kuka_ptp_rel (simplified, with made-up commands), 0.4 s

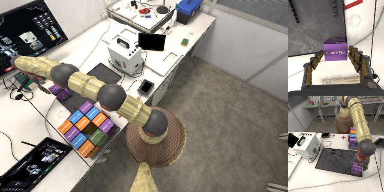R joints -8 61 13 35 0 70 20, 860 113 165, 1 0 -100, 21 98 0, 91. Torso joints 234. Base. Camera 16 140 955, 23 -38 -89, -85 -53 1

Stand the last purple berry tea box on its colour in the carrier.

PTP_REL {A1 -0.02, A2 0.19, A3 -0.14, A4 -0.17, A5 -0.06, A6 0.21, A7 0.04}
GRIP(76.5)
